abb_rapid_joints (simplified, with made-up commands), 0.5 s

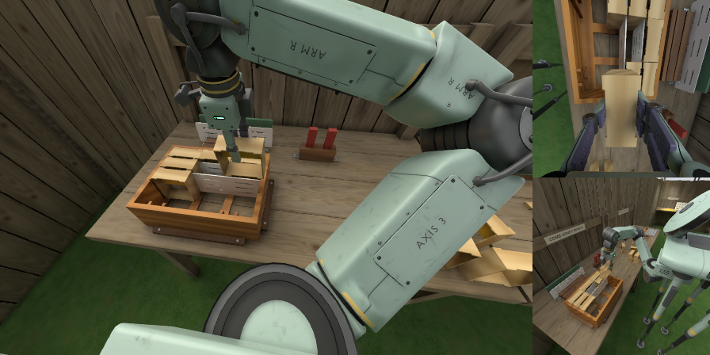R joints 51 118 -52 121 -57 102 -8, 542 121 260, 19 -1 -98, 98 3 19, 39. Torso joints 612. Base. Head 8 49. Camera 234 11 519, 65 9 -75, 14 -99 0
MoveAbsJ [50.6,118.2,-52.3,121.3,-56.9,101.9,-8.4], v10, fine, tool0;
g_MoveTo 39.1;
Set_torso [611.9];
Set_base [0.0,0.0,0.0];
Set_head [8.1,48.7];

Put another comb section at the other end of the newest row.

MoveAbsJ [46.2,116.4,-53.5,123.4,-58.8,101.7,-2.2], v60, fine, tool0;
g_MoveTo 35.4;
